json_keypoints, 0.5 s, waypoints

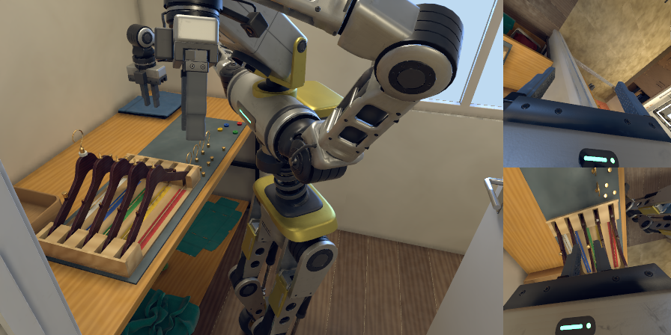R 280 -411 696, 0 0 -100, -75 66 0, 24. L 302 305 957, 19 35 -92, 12 92 37, 110. Base. Camera 383 710 1166, -31 -77 -56, -93 37 0
{"right": {"points": [280.8, -411.3, 815.6, 296.9, -425.8, 695.6, 263.9, -396.8, 695.7]}, "left": {"points": [279.5, 263.2, 1067.6, 309.7, 364.8, 981.7, 293.8, 245.3, 933.0]}, "base": [0.0, 0.0, 0.000]}

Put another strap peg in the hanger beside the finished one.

{"right": {"points": [279.7, -412.1, 815.9, 295.9, -426.6, 695.9, 262.8, -397.6, 696.0]}, "left": {"points": [280.1, 263.0, 1067.6, 310.4, 364.6, 981.7, 294.5, 245.1, 933.1]}, "base": [11.5, -1.3, -0.159]}
